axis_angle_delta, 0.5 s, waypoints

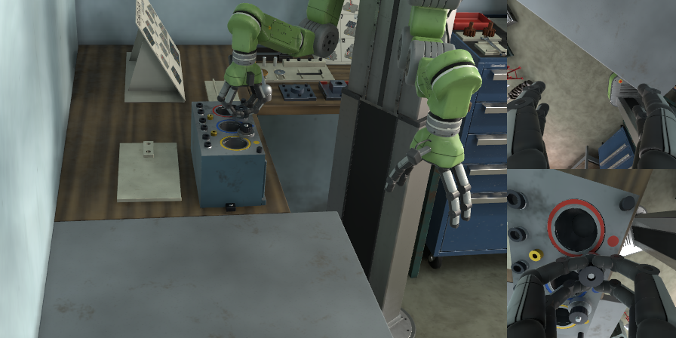R 285 -183 163, 0 0 -100, -95 31 0, 4, tips 18 -11 130, 18 9 131, -18 9 130, -18 -8 131. L 417 481 291, 0 0 -100, 0 -100 0, 126, tips 18 74 147, 18 -74 147, -18 -74 147, -18 74 147. Base. Camera 1465 1075 1017, -60 -61 -51, -74 68 6

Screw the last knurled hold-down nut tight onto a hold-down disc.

right position: 0.0 -0.1 0.0; rotation: 0.00 0.00 -1.00 61.1; gripper: 0.0; thumb: 0.0 0.7 -0.4; index: 0.0 -1.2 -0.6; middle: 0.0 -1.1 -0.6; ring: 0.0 1.3 -0.7
left position: 0.0 0.0 0.0
base: 0.0 0.0 0.0
